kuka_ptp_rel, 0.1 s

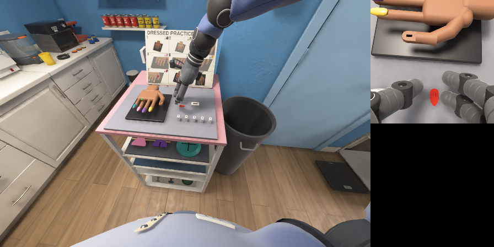R joints 132 28 -120 122 -39 22 -165, 624 50 73, 3 38 -93, 100 -7 0, 24, tips 0 -24 176, 15 22 178, -15 22 178. Torso joints 476. Camera 134 -1 430, 67 2 -74, 3 -100 0

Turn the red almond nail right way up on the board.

PTP_REL {A1 -0.18, A2 -0.03, A3 -0.06, A4 0.05, A5 0.04, A6 -0.24, A7 -0.05}
GRIP(16.0)
SET_thumb({thumb_x 0.0, thumb_y 1.5, thumb_z 0.0})
SET_index({index_x 0.0, index_y -1.1, index_z 0.0})
SET_middle({middle_x 0.0, middle_y -1.6, middle_z 0.0})
